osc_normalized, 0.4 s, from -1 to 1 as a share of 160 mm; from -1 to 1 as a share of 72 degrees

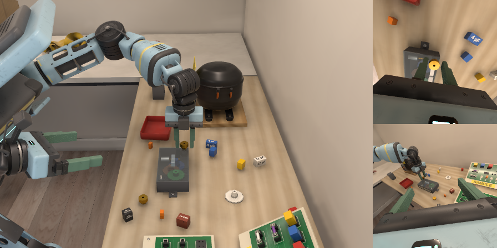R 444 -110 280, 66 69 -29, 73 -69 3, 110. L 602 241 64, 0 0 -100, 99 11 0, 33. Base. Camera 761 -724 742, -13 84 -53, 99 15 -1

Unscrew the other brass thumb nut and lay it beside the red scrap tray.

[0.000, 0.000, 0.000, 0.000, 0.000, 0.000, -1.00, -0.005, -0.003, -0.002, -0.001, 0.000, -0.644, 0.40, 0.000, 0.000, 0.000]
